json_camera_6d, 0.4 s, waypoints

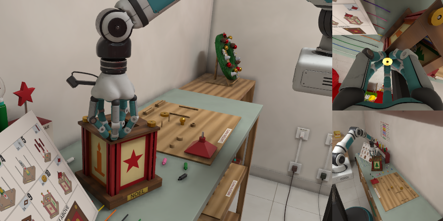R -129 51 778, -6 94 34, 85 -13 52, 22, tips 0 -20 146, 18 -6 146, 12 15 146, -12 15 146, -18 -6 146. Base. Camera 526, 6 -94 -34
{"arm": {"position": [-0.129, 0.051, 0.778], "rotation": [-0.531, -0.317, 0.785, 0.845, -0.134, 0.518], "gripper": 0.022, "thumb": [0.000, -0.020, 0.146], "index": [0.018, -0.006, 0.146], "middle": [0.012, 0.015, 0.146], "ring": [-0.012, 0.015, 0.146], "little": [-0.018, -0.006, 0.146]}, "base": [0.000, 0.000, 0.000]}

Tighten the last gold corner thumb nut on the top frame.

{"arm": {"position": [-0.129, 0.048, 0.777], "rotation": [-0.837, -0.234, 0.495, 0.544, -0.250, 0.801], "gripper": 0.029, "thumb": [0.000, -0.024, 0.145], "index": [0.022, -0.007, 0.145], "middle": [0.013, 0.019, 0.145], "ring": [-0.015, 0.018, 0.145], "little": [-0.023, -0.008, 0.145]}, "base": [0.000, 0.000, 0.000]}
